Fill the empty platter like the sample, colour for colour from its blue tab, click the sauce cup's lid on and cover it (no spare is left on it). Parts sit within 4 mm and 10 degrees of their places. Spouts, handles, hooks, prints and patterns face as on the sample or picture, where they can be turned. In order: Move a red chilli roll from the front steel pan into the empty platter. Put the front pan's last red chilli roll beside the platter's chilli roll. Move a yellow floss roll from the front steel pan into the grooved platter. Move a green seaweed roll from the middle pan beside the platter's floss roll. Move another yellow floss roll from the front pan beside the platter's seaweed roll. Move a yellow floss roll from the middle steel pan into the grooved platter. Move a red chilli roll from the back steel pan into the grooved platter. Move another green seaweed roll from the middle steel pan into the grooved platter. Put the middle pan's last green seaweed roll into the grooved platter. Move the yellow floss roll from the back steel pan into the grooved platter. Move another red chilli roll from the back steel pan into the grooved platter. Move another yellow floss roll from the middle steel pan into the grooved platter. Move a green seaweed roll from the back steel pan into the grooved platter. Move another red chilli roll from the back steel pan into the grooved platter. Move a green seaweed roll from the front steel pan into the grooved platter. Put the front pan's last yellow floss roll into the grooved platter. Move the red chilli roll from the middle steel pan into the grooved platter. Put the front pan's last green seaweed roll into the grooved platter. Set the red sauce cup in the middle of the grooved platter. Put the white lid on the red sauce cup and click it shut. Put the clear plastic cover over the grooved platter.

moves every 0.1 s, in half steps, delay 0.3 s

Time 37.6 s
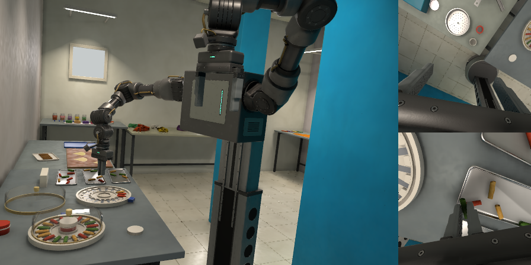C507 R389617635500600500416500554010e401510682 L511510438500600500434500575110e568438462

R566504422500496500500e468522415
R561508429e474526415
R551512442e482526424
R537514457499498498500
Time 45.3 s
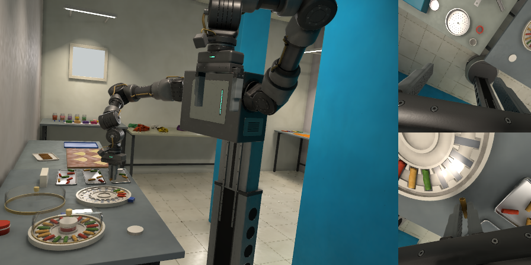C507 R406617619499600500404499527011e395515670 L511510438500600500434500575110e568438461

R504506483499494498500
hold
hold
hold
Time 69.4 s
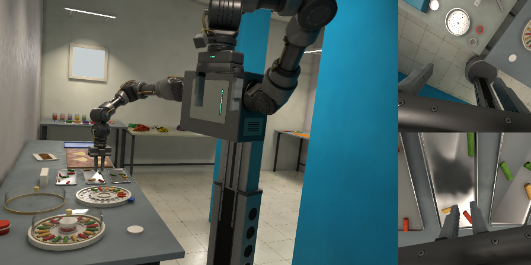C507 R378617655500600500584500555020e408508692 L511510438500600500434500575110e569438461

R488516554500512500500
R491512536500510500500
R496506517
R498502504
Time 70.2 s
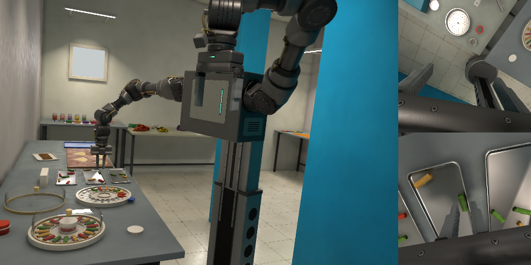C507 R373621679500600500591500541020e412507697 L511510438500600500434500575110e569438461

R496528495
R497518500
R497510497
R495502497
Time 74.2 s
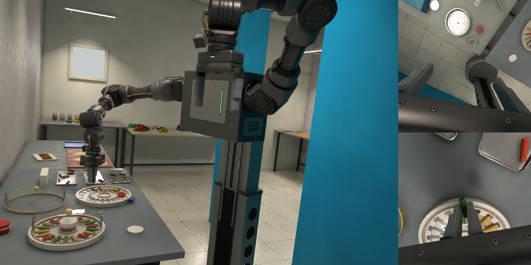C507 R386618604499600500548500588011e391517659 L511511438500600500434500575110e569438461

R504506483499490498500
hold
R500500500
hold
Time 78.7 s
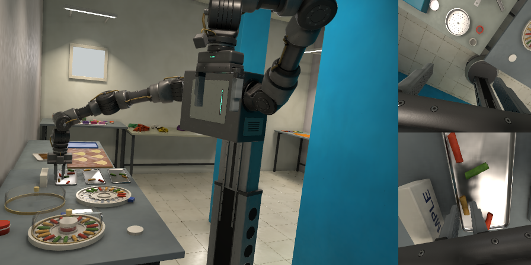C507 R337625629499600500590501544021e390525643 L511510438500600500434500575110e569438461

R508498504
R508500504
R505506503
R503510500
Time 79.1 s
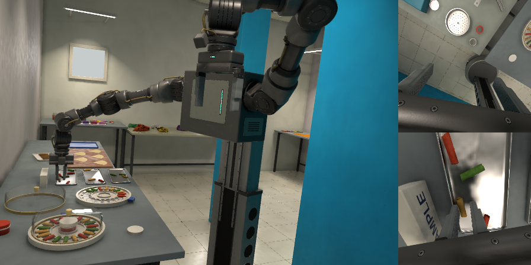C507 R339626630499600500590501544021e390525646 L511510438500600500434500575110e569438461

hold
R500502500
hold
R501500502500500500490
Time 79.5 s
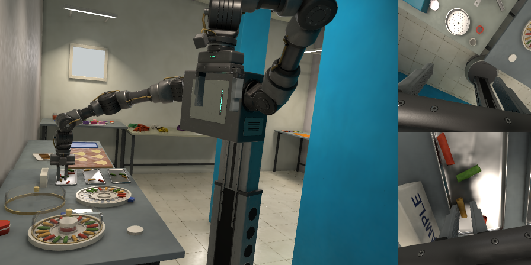C507 R340627630499600500590501544021e390525648 L511510438500600500434500575110e569438461

hold
hold
hold
R500492500
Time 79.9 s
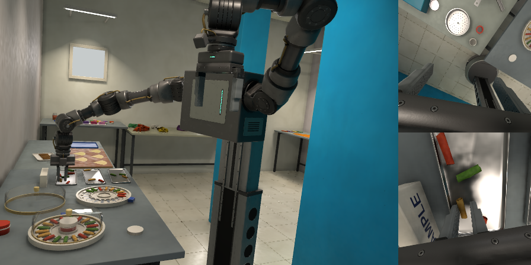C507 R340627630499600500590501544019e390525648 L511510438500600500434500575110e569438461

R500480500
R506464492500494500500
R519452482500484500500
R534456469500476500500e498460533
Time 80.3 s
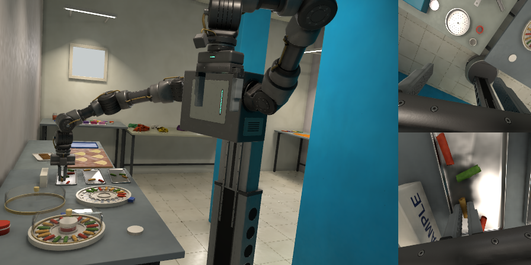C507 R340626630499600500590501544011e390525648 L511510438500600500434500575110e569438461

R547470456500468500500
R554486450499464498500
R556496448500464497500
R556500446502464499500
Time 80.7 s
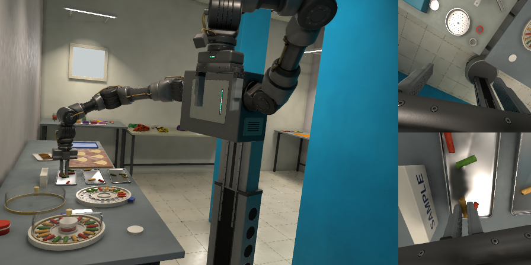C507 R345618625499600500583501555011e390518654 L511510438500600500434500575110e568438461

R555500447500464500500
R558500447499462498500
R556500448499464498500
R556500448500464500500
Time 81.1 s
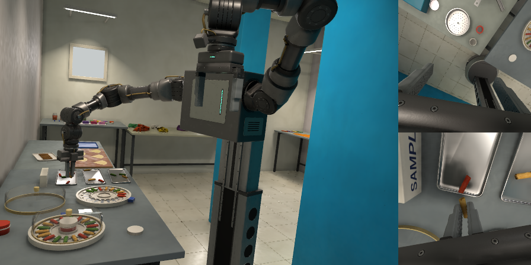C507 R355617616499600500568500573011e390516656 L511510438500600500434500575110e569438461

R556500448500464500500e494494477
R556500448500464500500
R558502447500462500500
R556508448500464500500
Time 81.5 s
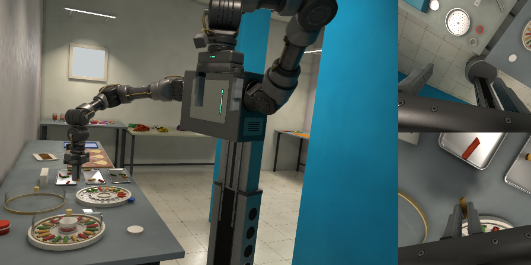C507 R369617604499600500544500590011e389517653 L511510438500600500434500575110e569438461

R554512450500464497500
R547514456500466497500
R536512468500470500500
R522508482500480500500
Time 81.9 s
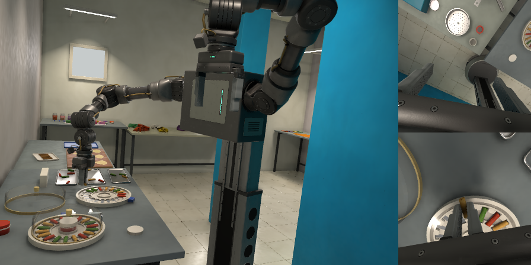C507 R381618593499600500518501598011e388517646 L511510438500600500434500575110e569438461

R509504492500490500500
hold
hold
hold
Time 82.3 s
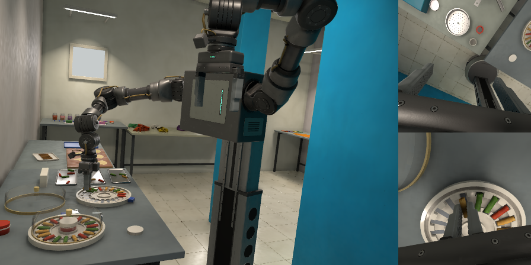C507 R387620587500600500499500600011e388519639 L511511438500600500434500575110e569438461

R498508501
R498518501
R500522500
R500518500
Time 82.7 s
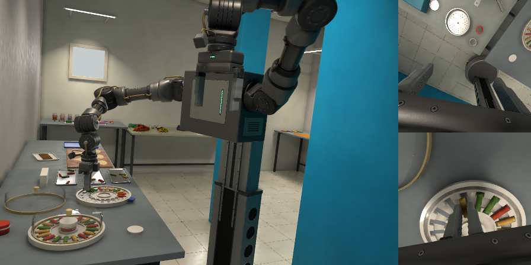C507 R387620587500600500499500600011e388520639 L511510438500600500434500575110e569438461

R500512500
R500508500500500500504
hold
hold
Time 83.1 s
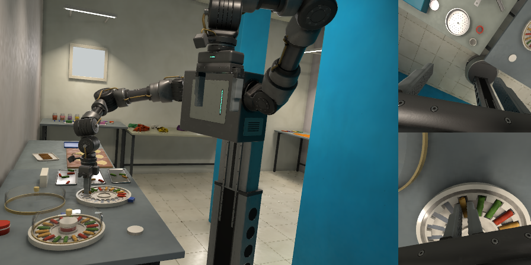C507 R387624587500600500499500600011e388522638 L511510438500600500434500575110e569438461

hold
R500496500
R500486500
R498474504
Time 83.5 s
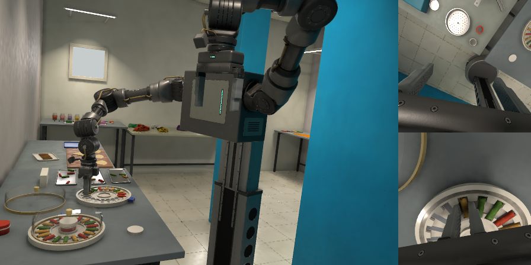C507 R387625587500600500499500600015e388523638 L511510438500600500434500575110e569438461

R488464520500496500500
R476462540499490498500
R461474563499486498500
R450488578500486500505
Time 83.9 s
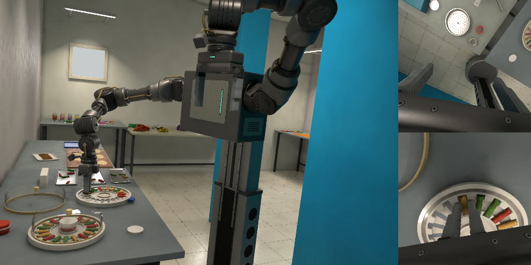C507 R387621587500600500499500600015e388521639 L511511438500600500434500575110e569438461

R446496586500486500500e509476560
R448498585500484500500e512482558
R448500585500484500500e512484552
R448500585500484500500e513492547
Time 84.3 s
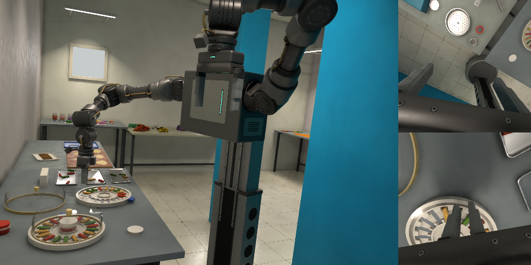C507 R378617601500600500489500599020e389516650 L511510438500600500434500575110e569438461

R447500583500484500500e513490541
R446500586500484500500
R448500585500484503500
R446500586500484503500
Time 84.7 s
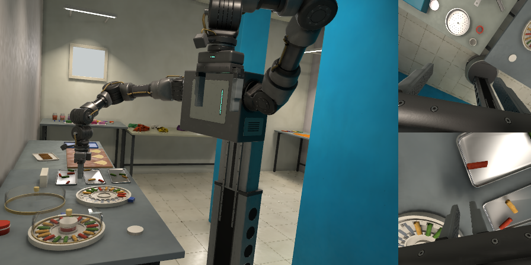C507 R367617619500600500478501597020e391513661 L511510438500600500434500575110e569438461

R447500583500484500500
R446500586500484500500
R448502585501484502500
R448504585501484502500
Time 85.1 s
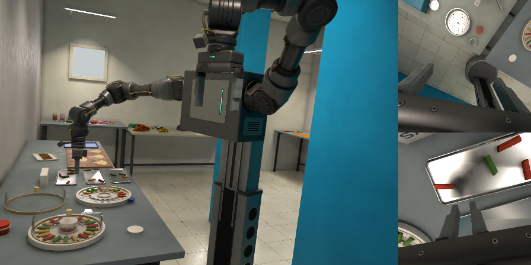C507 R355617637500600499466501594020e394511669 L511510438500600500434500575110e569438461

R452510574500484500500
R459516563500484500500
R470516545501486502500
R481512531501488502500
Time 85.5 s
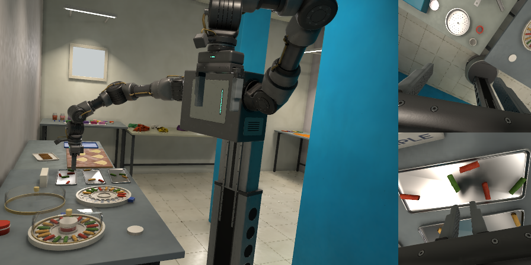C507 R344618654500600499456501590020e394512669 L511510438500600500434500575110e569438461

R490506516
hold
R500500500
hold
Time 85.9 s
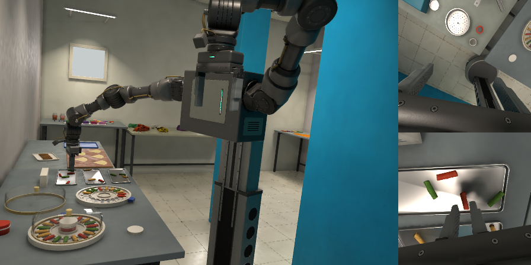C507 R339621663500600499447501585020e393517664 L511510438500600500434500575110e569438461

R502502499
R502514496500504500500
R503526495500510500500
R502532496
R502528499
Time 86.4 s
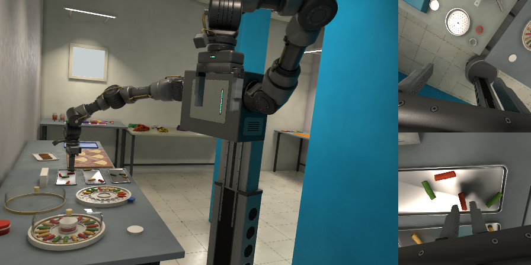C507 R339621663500600499447500585020e393518663 L511510438500600500434500575110e569438461

R500518500
hold
hold
R501498502500500500490
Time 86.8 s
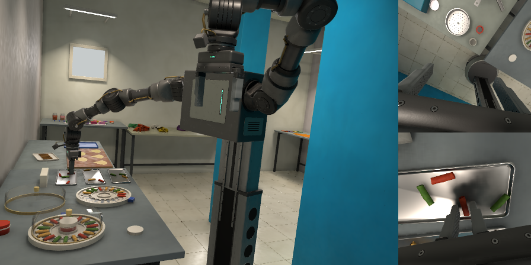C507 R339627662500600499451501587020e393523660 L511510438500600500434500575110e569438461

hold
hold
hold
R500498500
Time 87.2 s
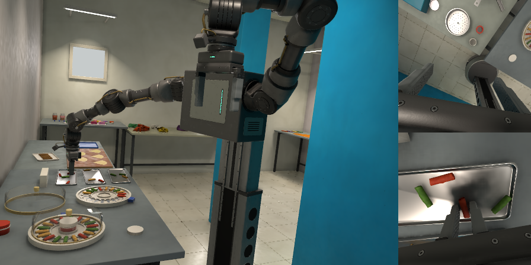C507 R339628662500600499451501587020e393523659 L511510438500600500434500575110e569438461

R500486500
R502472496
R510458484500502500500
R522452467500504500500
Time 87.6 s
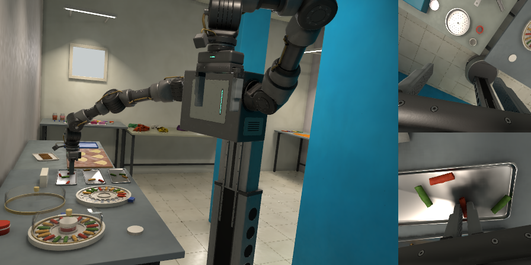C507 R339627663500600499451501587010e393523660 L511510438500600500434500575110e569438461

R534462441500504500500
R549478418500504500500e505466525
R554492406500504500500
R556498407500504500500
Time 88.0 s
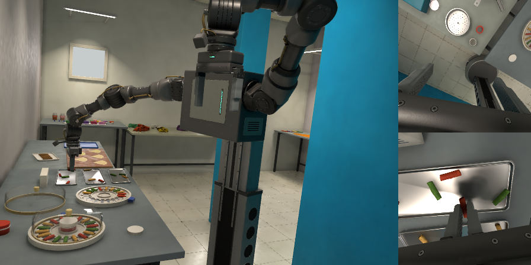C507 R340621660500600500452500587010e393516666 L511510438500600500434500575110e569438461

R556500404499504498500
R556500407499504498500
R557500406499504498500
R557500406500504500500
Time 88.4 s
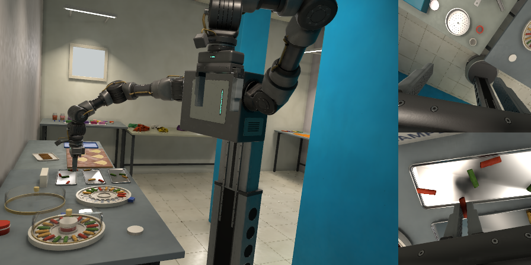C507 R350617643499600500454500589010e394511669 L511510438500600500434500575110e569438461

R556500407500504500500
R556500407502504499500e484506446
R557500406500506497500e483506439
R556500407e485508435
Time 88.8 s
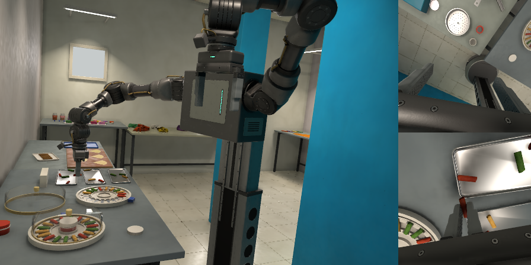C507 R364617621499600500457500590010e392512663 L511510438500600500434500575110e568438461

R556502407500504500500
R556504407500504500500
R549510418500504500500
R540514433500504500500
